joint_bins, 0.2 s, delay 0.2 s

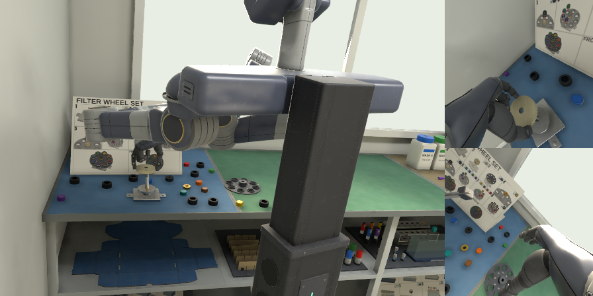R joints -61 82 56 109 -67 -97 -37, 478 -123 293, 0 0 -100, 100 0 0, 96, tips 15 -12 123, 21 106 124, 4 106 125, -13 107 122, -28 104 102. L joints 24 77 -90 90 48 -115 128, 503 165 110, 0 1 -100, -37 -93 -1, 40, tips 15 -10 124, 15 -84 125, 6 -45 63, -10 -43 56, -22 -42 51. Torso joints 612. Base. Camera -666 556 613, 82 -48 -32, -47 -88 11

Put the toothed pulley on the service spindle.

128 128 128 128 128 128 128 255 128 128 128 128 128 128 128 128 128 128 128 128 128 128 128 128 128 128 128 128 128 128 65 128 128 128 128 128 128 128 128 128 128 128 128 128 128 128 128 128 128 128
